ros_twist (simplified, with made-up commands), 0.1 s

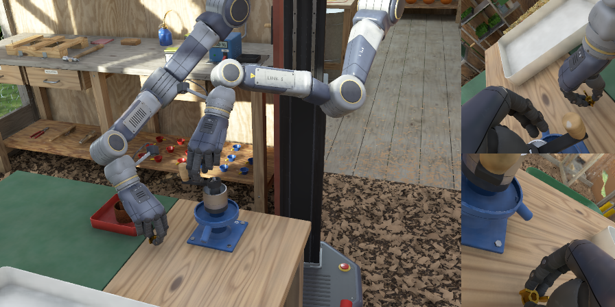R 596 -314 37, 0 0 -100, 55 83 0, 10, tips 14 32 124, 24 56 125, 7 58 126, -9 40 58, -21 40 53. L 518 -209 173, -1 -9 -100, -98 18 -1, 25, tips 15 -25 125, 23 -65 126, 7 -66 125, -10 -42 57, -22 -41 52. Base. Camera 1428 67 723, -86 -19 -47, -19 98 -5

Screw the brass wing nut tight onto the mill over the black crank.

right_twist: {linear: {x: 0.048, y: 0.117, z: 0.237}, angular: {x: 0.00, y: -0.02, z: 0.22}}
right_gripper: {position: 0.000}
right_thumb: {thumb_x: 0.000, thumb_y: 0.000, thumb_z: 0.000}
right_index: {index_x: 0.000, index_y: 0.000, index_z: 0.000}
right_middle: {middle_x: 0.000, middle_y: 0.000, middle_z: 0.000}
right_ring: {ring_x: 0.000, ring_y: 0.000, ring_z: 0.000}
right_little: {little_x: 0.000, little_y: 0.000, little_z: 0.000}
left_twist: {linear: {x: 0.019, y: 0.131, z: 0.095}, angular: {x: -0.02, y: -0.38, z: -0.24}}
left_gripper: {position: 0.053}
left_thumb: {thumb_x: -0.001, thumb_y: -0.012, thumb_z: 0.001}
left_index: {index_x: 0.000, index_y: 0.000, index_z: 0.000}
left_middle: {middle_x: 0.000, middle_y: 0.000, middle_z: 0.000}
left_ring: {ring_x: 0.001, ring_y: 0.017, ring_z: 0.039}
left_little: {little_x: -0.011, little_y: -0.007, little_z: -0.005}
cmd_vel: {linear: {x: 0.000, y: 0.000}, angular: {z: 0.00}}
